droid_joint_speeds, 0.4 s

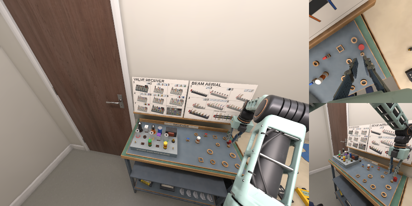R joints 31 52 4 70 -3 59 -12, 571 -298 95, -1 1 -100, -26 -97 -1, 21. Torso joints 377. Base. Camera 8 151 714, 82 15 -55, 18 -98 0

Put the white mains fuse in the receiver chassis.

[0.03, 0.11, -0.01, -0.07, 0.00, -0.04, -0.03, 0.84, 0.000, 0.000, 0.000, 0.000]
